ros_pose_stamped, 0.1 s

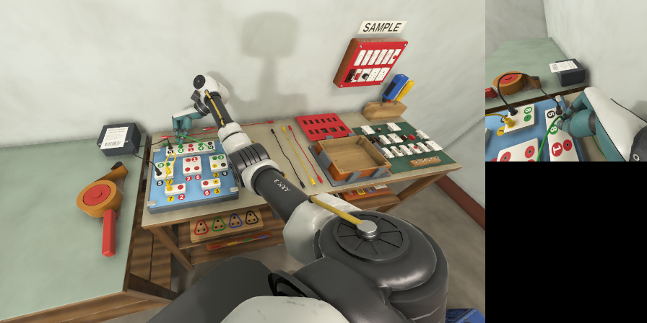R 633 -196 83, -31 51 -80, 86 51 -1, 0, tips 18 36 126, 17 52 126, 7 44 65, -10 42 58, -21 41 53. Base. Head -38 46. Camera 93 -51 579, 48 -42 -77, -61 -79 5
pose: {position: {x: 0.6329, y: -0.1958, z: 0.0828}, orientation: {x: -0.473, y: -0.823, z: -0.152, w: 0.276}}
gripper: {position: 0.0000}
thumb: {thumb_x: 0.0181, thumb_y: 0.0362, thumb_z: 0.1259}
index: {index_x: 0.0166, index_y: 0.0519, index_z: 0.1257}
middle: {middle_x: 0.0067, middle_y: 0.0442, middle_z: 0.0648}
ring: {ring_x: -0.0101, ring_y: 0.0421, ring_z: 0.0579}
little: {little_x: -0.0214, little_y: 0.0413, little_z: 0.0526}
base: {forward: 0.0000, left: 0.0000, turn_left: 0.000}
head: {pan: -0.662, tilt: 0.806}

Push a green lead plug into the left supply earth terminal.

pose: {position: {x: 0.6332, y: -0.1969, z: 0.0815}, orientation: {x: -0.475, y: -0.822, z: -0.148, w: 0.278}}
thumb: {thumb_x: 0.0155, thumb_y: 0.0492, thumb_z: 0.1220}
index: {index_x: 0.0177, index_y: 0.0430, index_z: 0.1234}
middle: {middle_x: 0.0066, middle_y: 0.0442, middle_z: 0.0647}
ring: {ring_x: -0.0103, ring_y: 0.0422, ring_z: 0.0584}
little: {little_x: -0.0209, little_y: 0.0414, little_z: 0.0525}
base: {forward: 0.0000, left: -0.0001, turn_left: 0.000}
